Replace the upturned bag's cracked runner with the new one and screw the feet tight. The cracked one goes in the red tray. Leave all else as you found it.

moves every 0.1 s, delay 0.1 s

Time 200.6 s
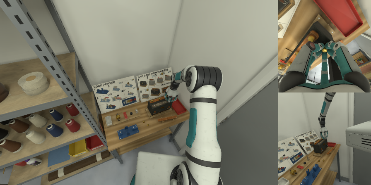C548 R571696406500600500528500404015t500485647i515495647m509513647r490513647l485495647e562568328

R501499499500449500500l507504496
R501498499500448500500
R501498499500448500500r505495496
R501499499500448501500i495501497
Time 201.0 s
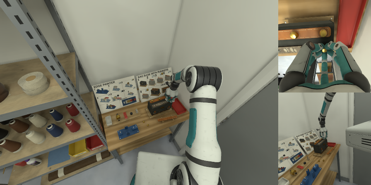C548 R571696406500600500587500451014t500485646i514496646m508512646r491512646l486495646e562568328

R501499499500448501500
R501499499500448500500
R501498499500448500500
R501498499500448500500
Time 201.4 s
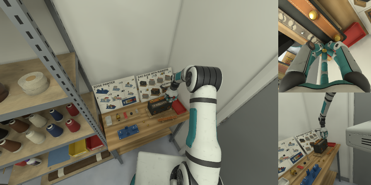C548 R571696406500600500596500527014t500485646i514495646m508512646r491512646l486495646e562568328

R501499499500448500500
R501499499500448500500
R501499499500448500500
R501499499500448500500
